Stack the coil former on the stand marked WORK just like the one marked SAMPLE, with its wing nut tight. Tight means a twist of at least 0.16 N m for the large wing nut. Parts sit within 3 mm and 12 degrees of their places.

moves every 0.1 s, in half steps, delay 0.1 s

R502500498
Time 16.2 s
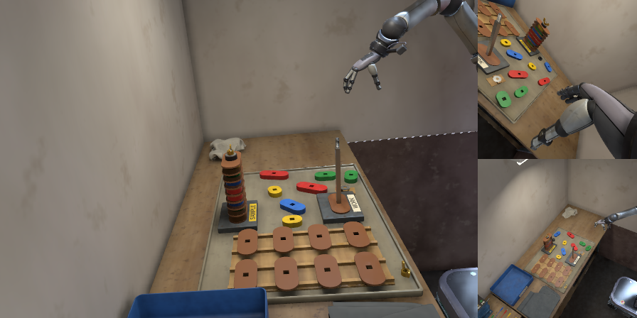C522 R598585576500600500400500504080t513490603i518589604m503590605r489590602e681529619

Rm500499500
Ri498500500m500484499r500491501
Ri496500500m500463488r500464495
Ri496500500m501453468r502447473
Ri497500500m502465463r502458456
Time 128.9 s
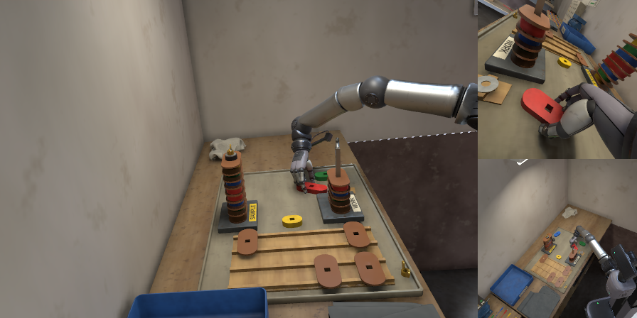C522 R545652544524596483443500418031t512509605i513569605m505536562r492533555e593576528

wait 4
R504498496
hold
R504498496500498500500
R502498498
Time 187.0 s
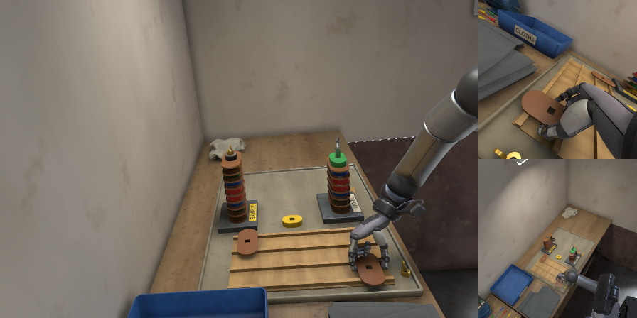C522 R561650437498591459400500506034t513507605i513570606m505537563r492534555e604551418

Rt500502500
Rt500506500i500496500m500500498r500500498
R500494500t501506500i501494500m500500497
R501472506t501507499i501493499r500500497
R501446516m500500497
R503414532r500500498
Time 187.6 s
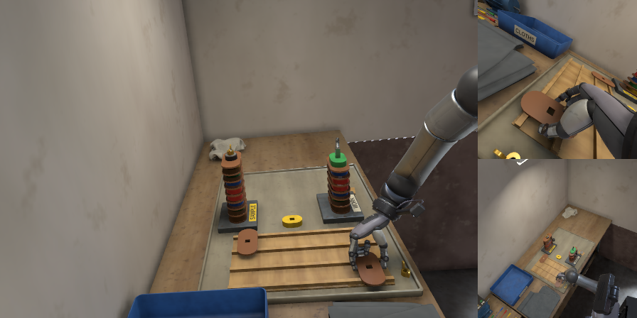C522 R561649438498591459400500506032t513508605i513569606m505537560r492534553e604551418

R502394548t500507500m500500497r500500498e541438512
R502382564r500500498e544438520
R503382574e540444527
R503384582m500500498r500501498e537452533
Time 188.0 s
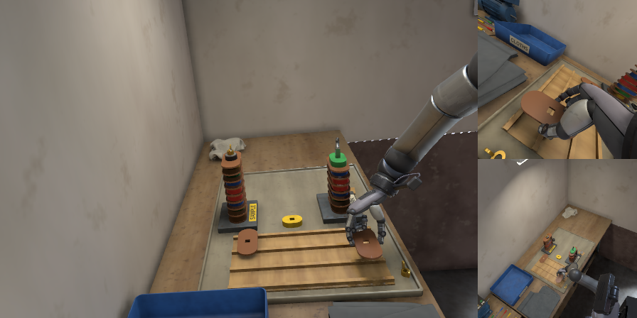C522 R561635444498591459400500505032t513508604i513569605m505537557r492534551e610542420

R502388588e531458537
R502390592e526466542
R502394596e520472546
R503396598e517478551
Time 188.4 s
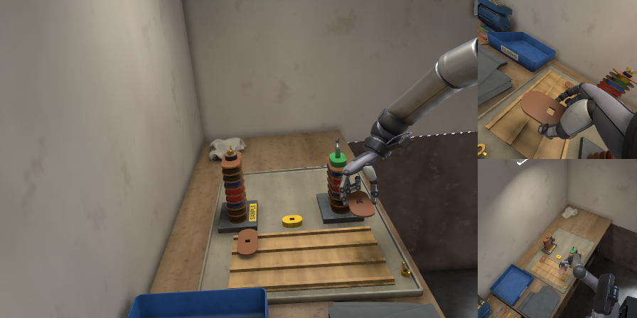C522 R561617458498591459400500506032t513508605i513569605m505537555r492535549e615535425

R503400602e511484557
R503406604e508490566
R504412610e505498574
R502424616e501506584
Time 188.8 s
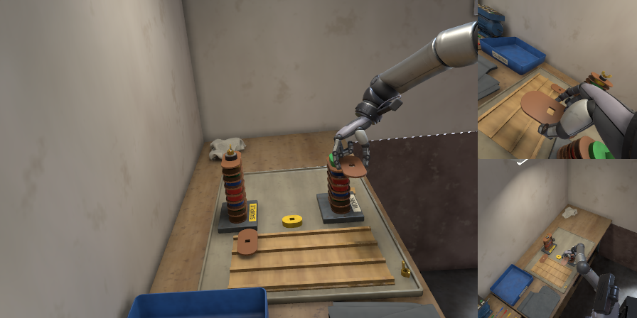C522 R561601474498591459400500505032t513508605i513569605m505537555r492535549e617531434

R501438624e498516597
R501466628e493528607
R503492628e492540613
R504516608
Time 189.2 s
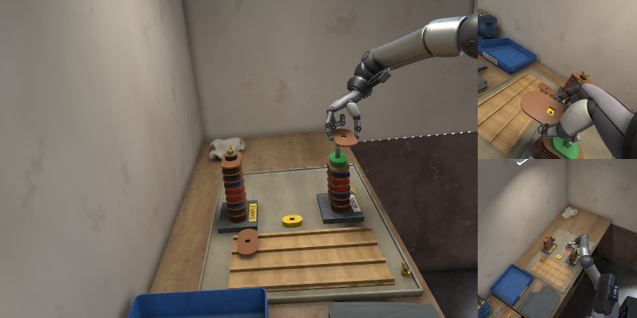C522 R561591493498591459400500505032t513508605i513569605m505537555r492535549e617533448

R503530584
R502524548
R500514522
R501504506
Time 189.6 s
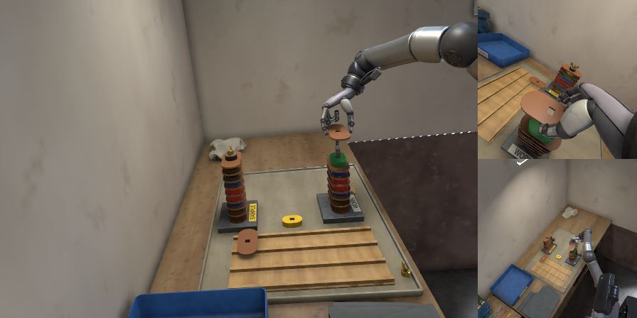C522 R561594508498591459400500505032t513508605i513569605m505537555r492535549e616539462

hold
hold
R500500500496498500500
R500502500492496499500
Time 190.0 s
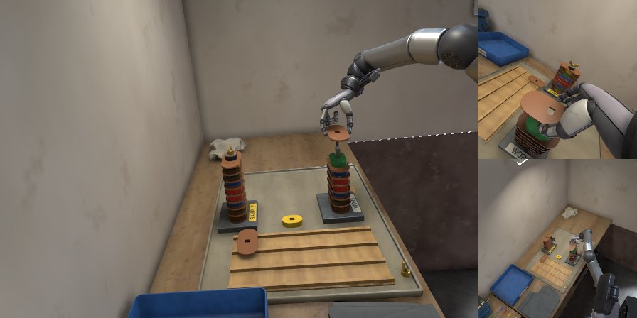C522 R561595509498591459400500506032t513508605i513569605m505537555r492535549e616540463

R500506500490496499500
R500512500
R500518498
R502522498
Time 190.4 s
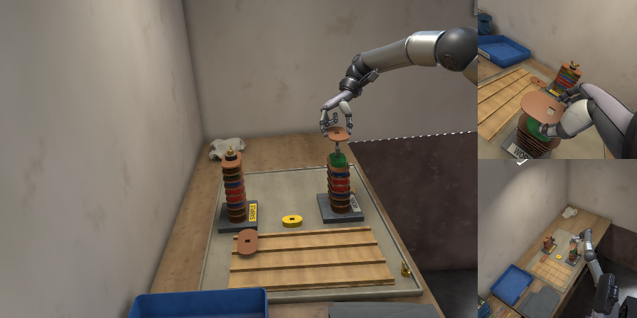C522 R561596510499589455400501504032t513508605i513569605m505537555r492535549e616542465

R502526498
R502526498
R502520498
hold
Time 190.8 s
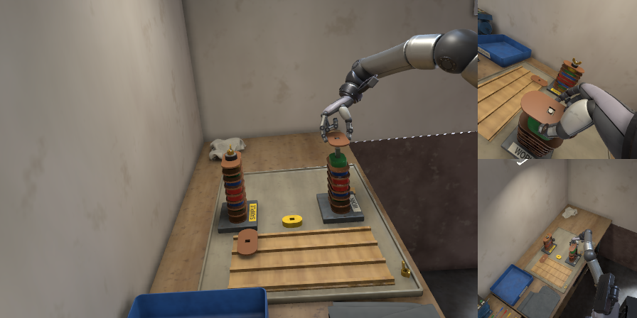C522 R561600510499589455400501504032t513508605i513569605m505537555r492535549e616543466

hold
hold
hold
R500506498
R500512498502502500500
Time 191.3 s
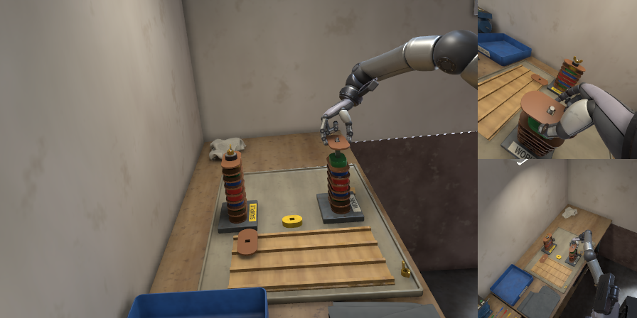C522 R561602510499589455400501504032t513508605i513569605m505537555r492535549e615543467

R502520498
R502522498e492510499
R502524498
R502524498t502507500m500501499r500501499
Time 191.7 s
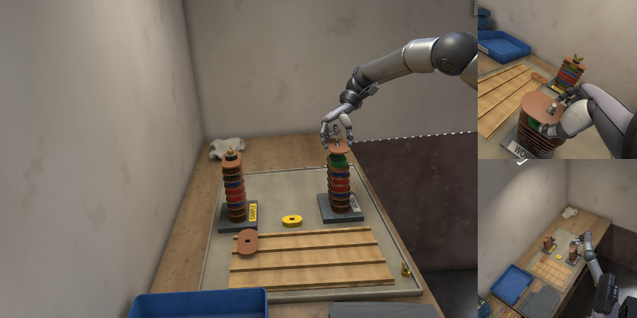C522 R561605509499590456400501504032t513508605i513569605m505537555r492535549e615544466

R502526498
R502526498
R502526498
R500524498
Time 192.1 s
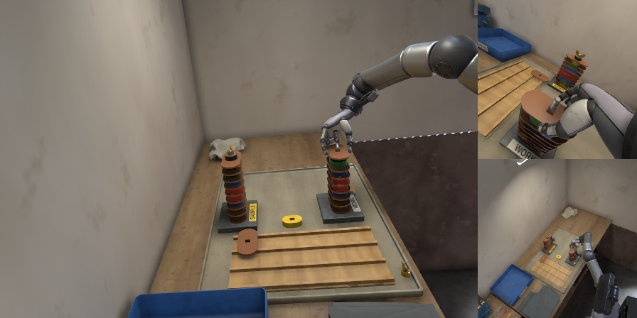C522 R561609509499590456400501504032t514508605i513569605m505538554r492536548e614546467

R500516498
Rt499507500
R502502498
hold
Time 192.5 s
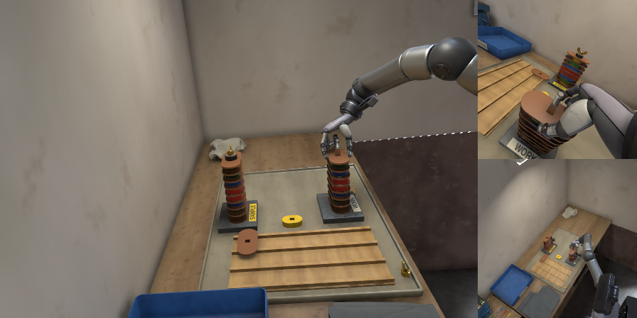C522 R561612509499590456400501504032t514508605i513569605m505538554r492536548e614547468

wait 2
Rt500503500i500497500
R500496498t500499500i500499500
Rt500498500i500501500
R500490498t500497500i500503500
R502472500t500497500i500504500
R502450502500496500500
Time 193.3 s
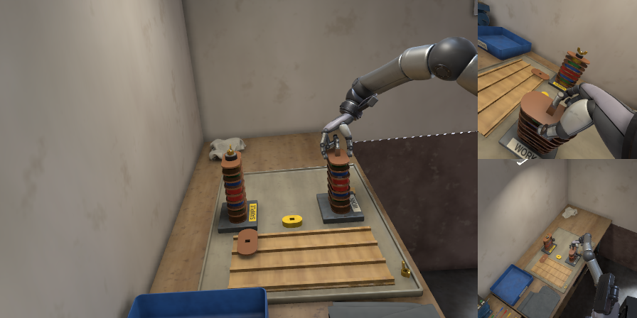C522 R561612509499590455400501505036t513506605i513571605m505538554r492536548e614547468

R502436500502484502500t500499500i500503500m500499503r500499503
R502432496502472502500m500500505r500498505e507500511
R501436492504462504500m500500505r500498505e506508518
R501442486504456504500m500500505r500499504e504512520
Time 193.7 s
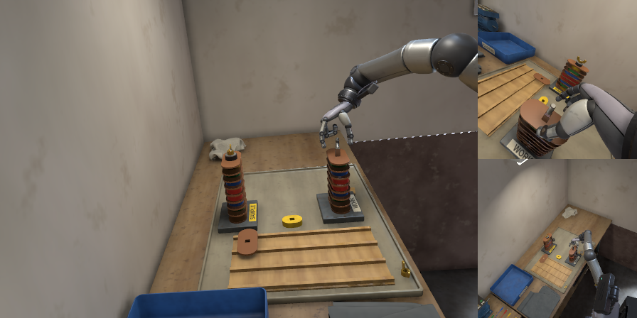C522 R561602510502590456400500496039t513504605i513575605m505537558r492534552e615545468

R500446480504454504500r500500503e504512518
R502450472504452504500
R501454464504454504500m500500501
R502460456504456504500
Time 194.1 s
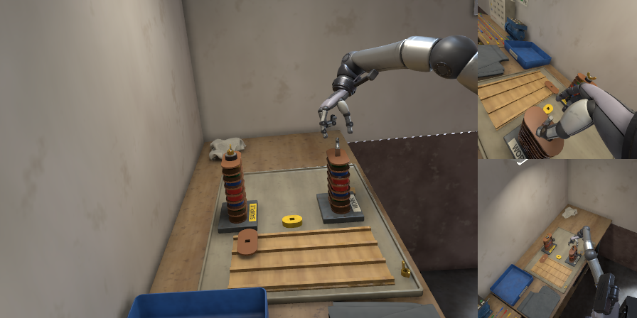C522 R561594507511591460404499471039t513504605i513575605m505537561r492534555e616546470

R501468448504466504500
R503476446502478502500
R502484458
hold
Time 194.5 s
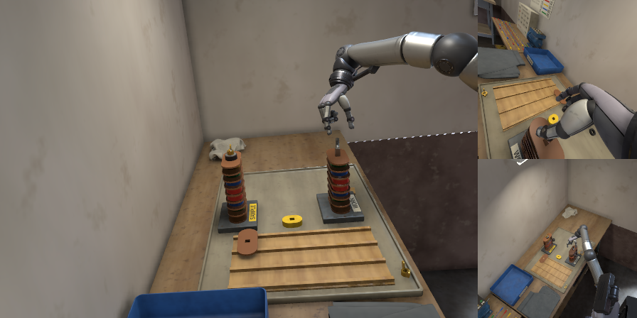C522 R561589500516592464411498454039t513504605i513575605m505537562r492534555e615545468

hold
R502498496
hold
hold
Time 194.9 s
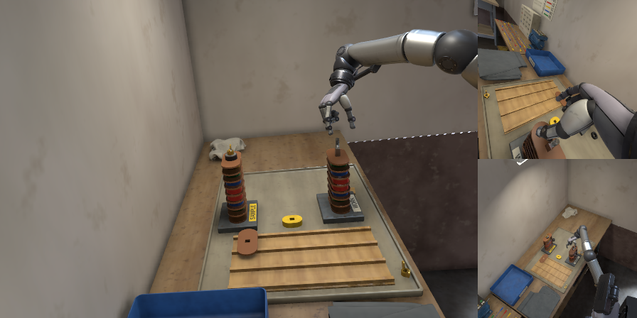C522 R561589498516592464411498454039t513504605i513575605m505537562r492534555e615543466

B500499501
B501493505
B502480513
B503466522
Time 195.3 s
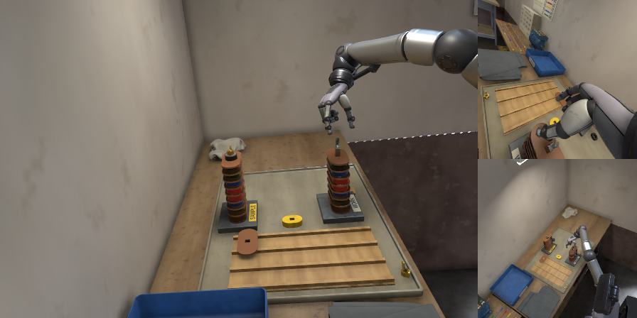C522 R560588497517592465412498453039t513504605i513575605m505537562r492534555e615543466

B504454530
B506445537
B507439541
B507436542
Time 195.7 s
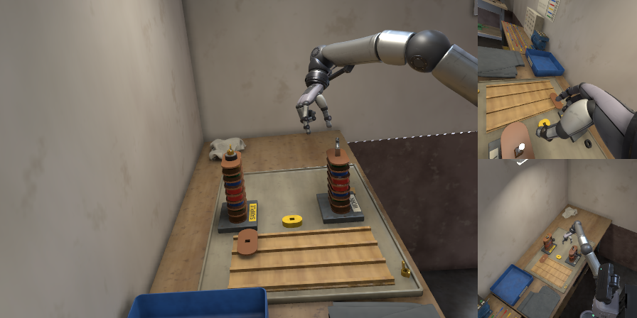C522 R545589505520592466417498445039t513504605i513575605m505537562r492534555e604543477

B507438541
B506443538
B505452533
B504463525
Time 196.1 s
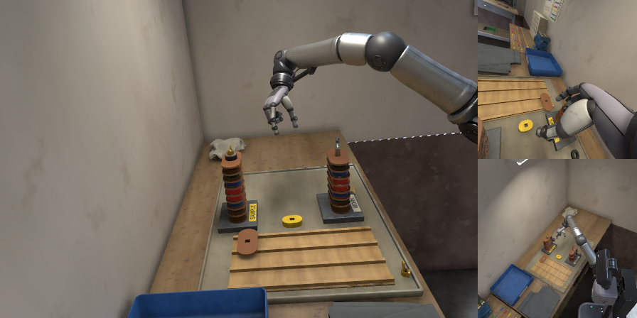C522 R525589512524592469424498435039t513504605i513575605m505537562r492534555e587543491

B503476516
B501490507
hold
hold
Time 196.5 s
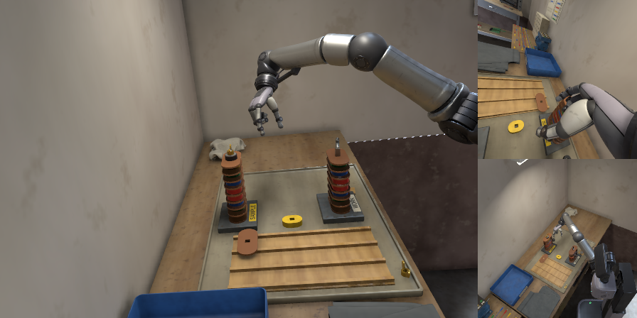C522 R518589513525592470426498432039t513504605i513575605m505537562r492534555e579543496

hold
hold
hold
hold
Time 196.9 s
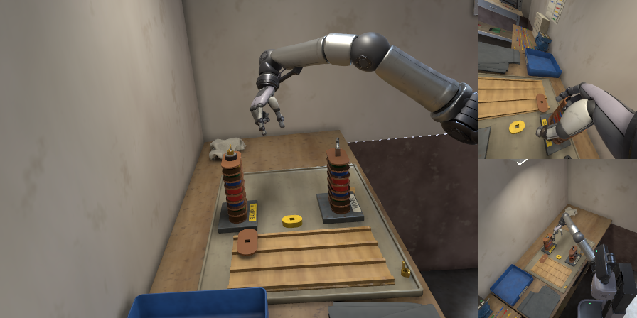C522 R519589513525592470426498432039t513504605i513575605m505537562r492534555e579543496

hold
R505524490500490502500
R506552481502480502500
R509580471502468504500
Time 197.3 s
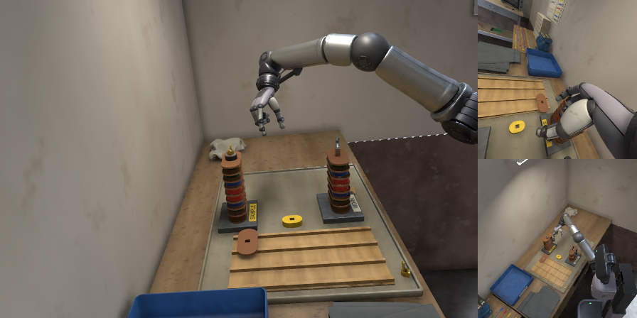C522 R519590513525592470428498431039t513504605i513575605m505537562r492534555e579543496

R509594465504460504500
R511596463505454506500e469540485
R511596463505450506500
R511594465505450506500
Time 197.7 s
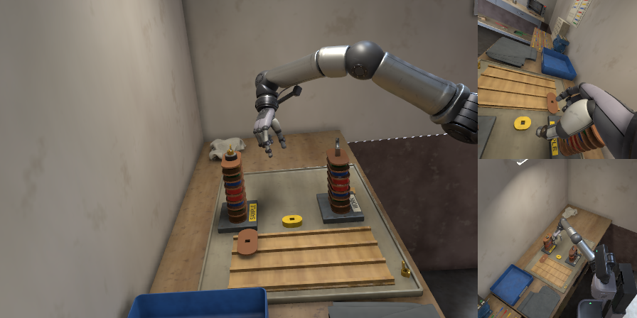C522 R520605508529593478444498417039t513504605i513575605m505537562r492534555e575547495

R511592465503450506500
R511594465503450506500
R513596465505450506500
R513602463505450506500e470558475
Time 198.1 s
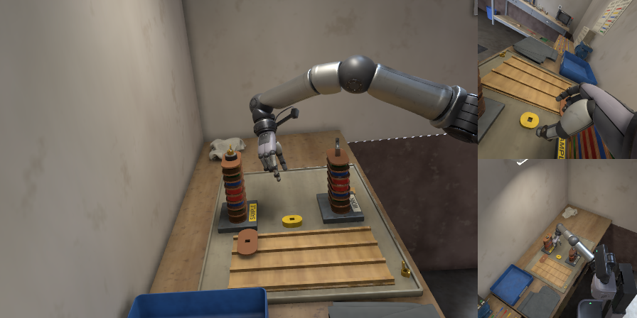C522 R522620503531594488469498405039t513504605i513575605m505537562r492534555e571554492

R513606463505452506500e471562470
R511600467502462504500e478560474
R509584471502474504500
R508556481
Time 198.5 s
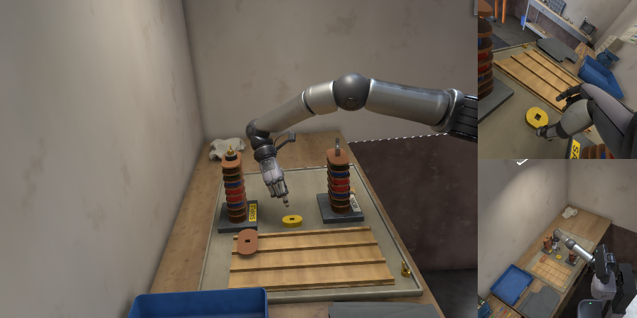C522 R523636498530595498493500400039t513504605i513575605m505537562r492534555e566564488

hold
hold
hold
hold
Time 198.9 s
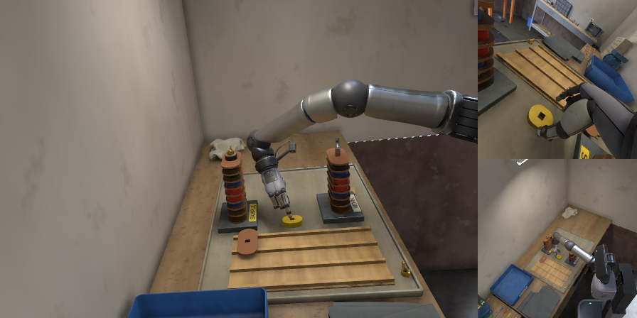C522 R524642496529596499497500400039t513504605i513575605m505537562r492534555e565567487

R502518498t500502500i500495500
R500538498t500503500
R500554500500502500500
R500556500t500503500i500498500
R502540500
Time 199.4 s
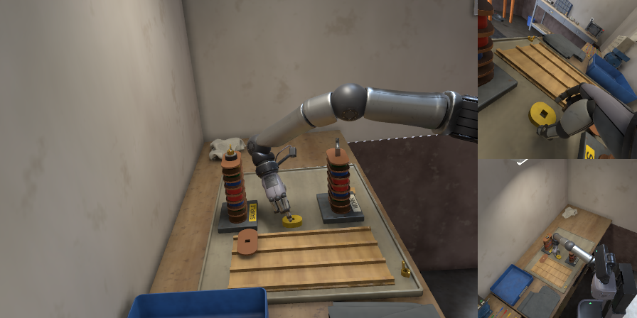C522 R523646496529596499497500400035t513506605i513570605m505537562r492534555e564570487

Rt500498500i500499500
Rt500503500i500494500
Rt500502500i499500500
Rt500503500i500497500
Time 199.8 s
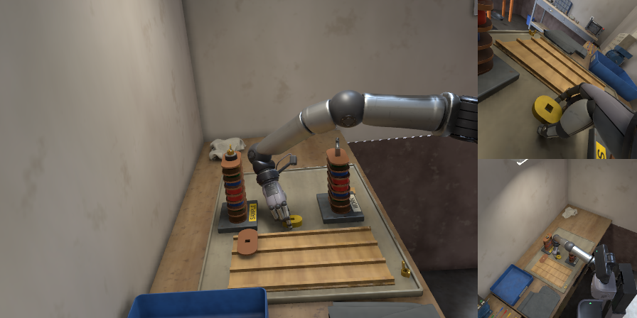C522 R523652496529596499496500400032t513507605i513568605m505537562r492534555e564574488

Rt500501500i500503500
Rt499503500i500496500
Rt499504500i500495500
Rt500504500
Rt500500499i500499500
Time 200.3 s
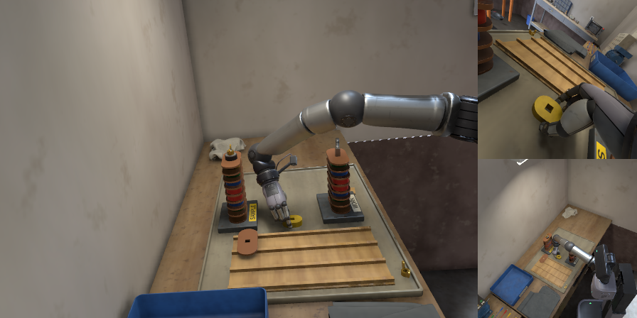C522 R523652496529596499496500400026t512512605i513564605m505537562r492534555e564574488

Rt500504499i500496499
Rt501508499i501492499m500500498r500500498
R502494498t501512499i501489498m500500497
R502470498500502500500r500500497
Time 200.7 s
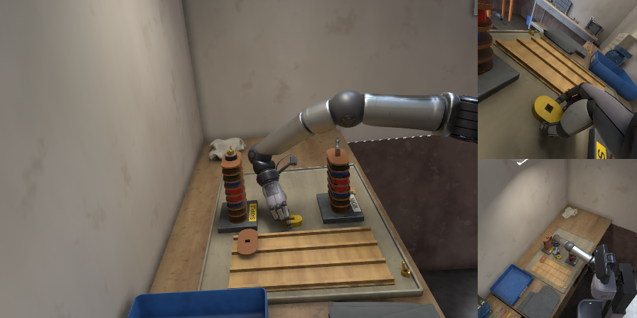C522 R523652496529596499496500400025t513512604i513563605m505537561r492534554e564574488

R504440500500506500500t500512498i501488498m500500497e507458491
R506412501500518500500r500500498e515432489
R508396503500532500500m500500497r500500498e523414488
R510392503500544500500r500500498e531406489
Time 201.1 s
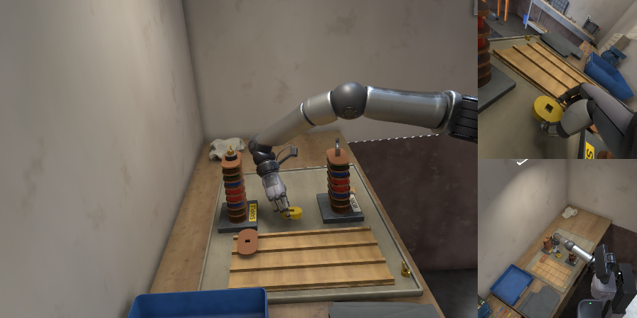C522 R524643496529596497491500400024t512513604i512563605m505537557r492534551e565568487

R512396505500550500500e537406491
R515404507500552500500t501512499m500500498r500500498e541412488
R519410506500552500500e543418486
R519414508500550500500e545424484
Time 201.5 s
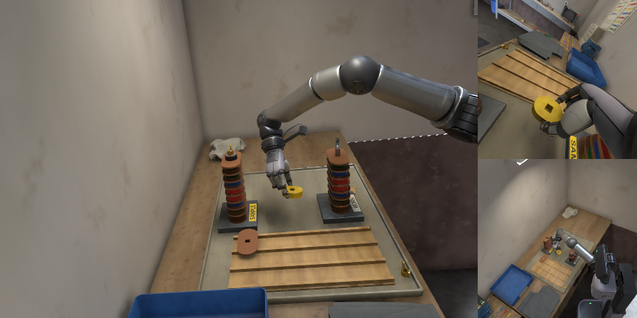C522 R525627497527596490465500406024t512513604i512563605m505537555r492534549e570554485

R521416508500550500500t501512498m500501498r500501499e546430480
R523420508500550500500e548434478
R525422510500552500500e550438474
R529426509500552500500e552442471
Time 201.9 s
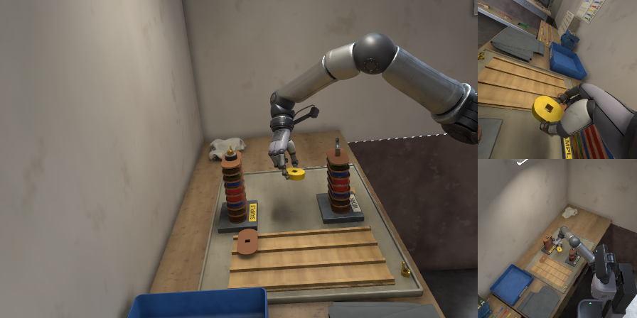C522 R528614498524596483441500419024t512513604i512563605m505538553r492535548e577542482

R531426511500552500500r500501499e551446467
R535428511500550500500e553450465
R537430513500550500500e555454461
R539432515500550500500e557460459
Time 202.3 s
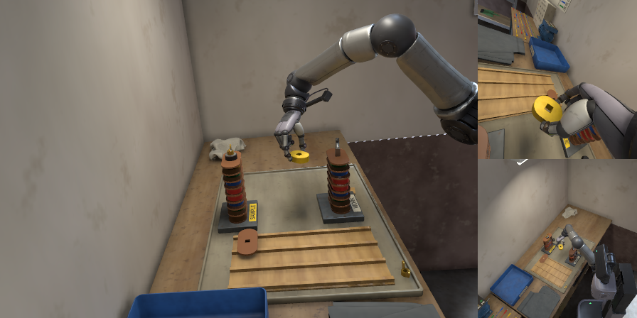C522 R532603500518596477421500439024t512513604i512563605m505538553r492536547e586533477

R544432516500552500500e556464455
R550436518500552500500e558468453
R558440519500552500500e558472453
R568450524500552500500e556476453
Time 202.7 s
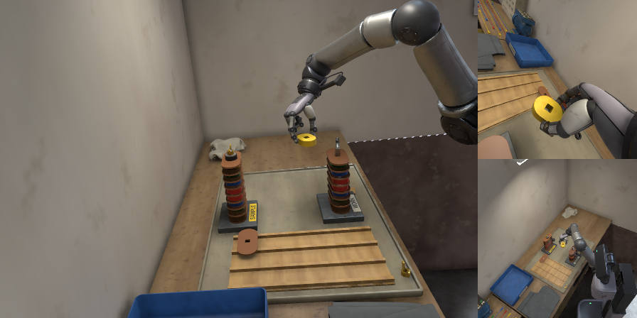C522 R539593502511596473407500464024t512513604i512563605m505538553r492536547e595527470

R577462527500550500500e554482455
R587486530500550500500e549486460
R591508532500548498500e541490466
R583528529500538498500e528494481
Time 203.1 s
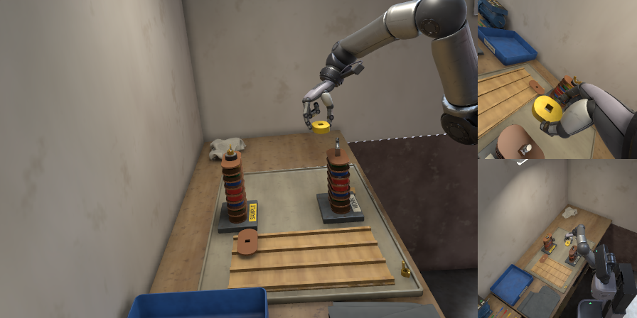C522 R551588507502596471400500491024t512513604i512563605m505538553r492536547e603523463

R568536524500526498500e516494497
R543530514e506496503
R525518506e502498504
Re500500502
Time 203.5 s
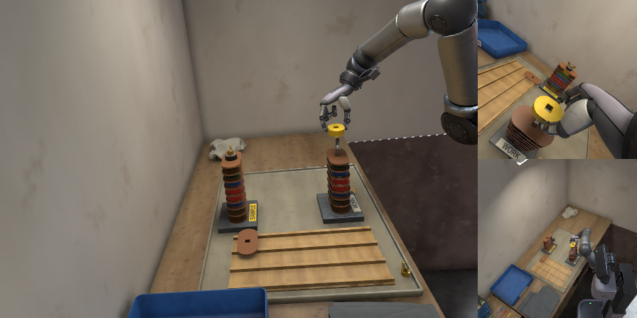C522 R561593511499596470400500505024t512513604i512563605m505538553r492536547e607522461

hold
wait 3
R500498498
hold
hold
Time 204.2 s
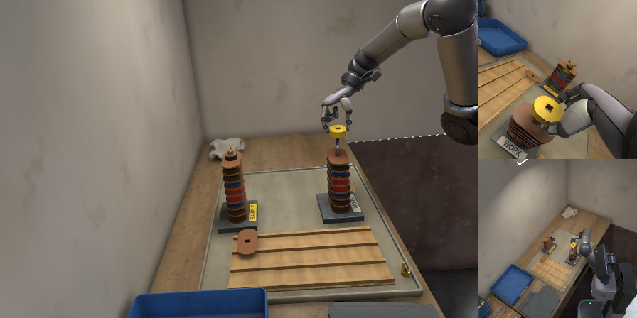C522 R561593511499596471400501505024t512513604i512563605m505538553r492536547e607522461

R500508498498502500500
R500518498496504500500
R500528498
R500534498
R500540498
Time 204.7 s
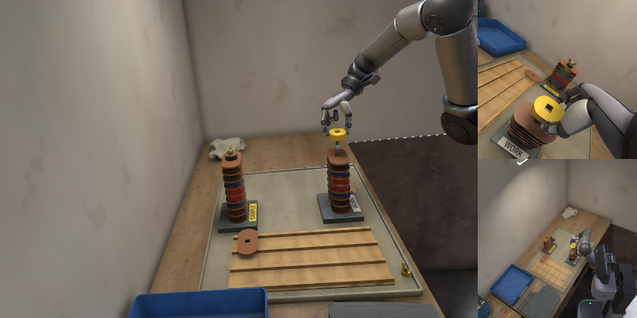C522 R561596511499595469400501507024t512513604i512563605m505538553r492536547e606522463

R502542498e479504518
R502544498e478506518
R502546498
R502542498
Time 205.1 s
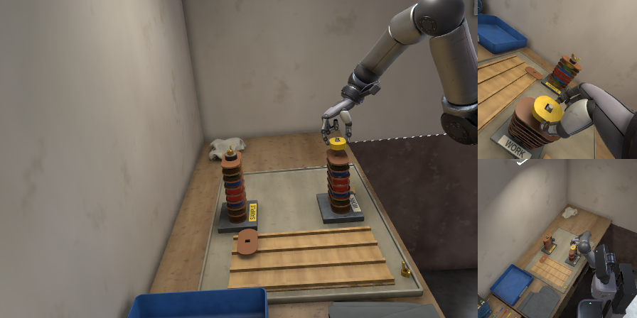C522 R561603511498595469400501507024t512513604i512563605m505538553r492536547e604522465

R502536498
R502524498
hold
hold
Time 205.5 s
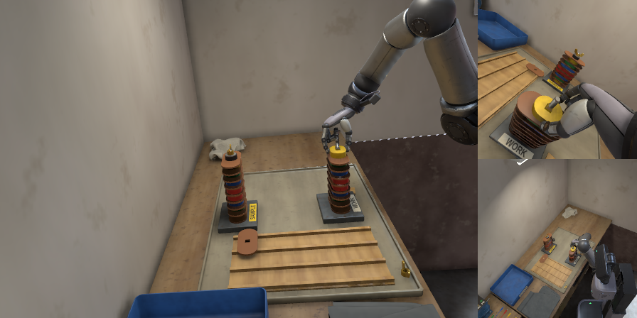C522 R561609511498595469400501507024t512513604i512563605m505538553r492536547e601523468

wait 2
R500498498t501506499i501494499
R500496498t500499500i500499500
Rt500499500i500501500
R500490498t500498500i500503500
R498470500t500497500i500504500
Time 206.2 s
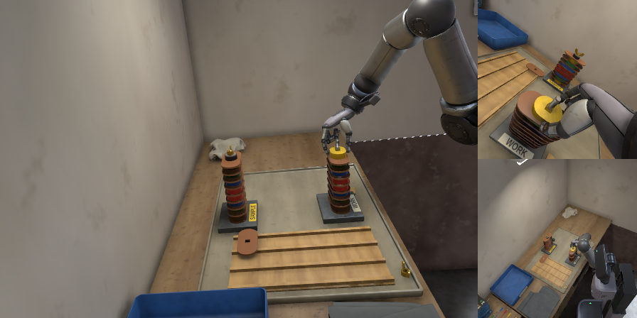C522 R561609511499595469400501507027t512512604i512564605m505538553r492536547e601523469

R494446497t500493500i500508500m500499502r500499502
R474428478498500500500t500491500i500510500m500500505r500499504e520500452
R452426454m500500505r500498505e518508434
R429452426496500500500m500500505r500499505e506518429
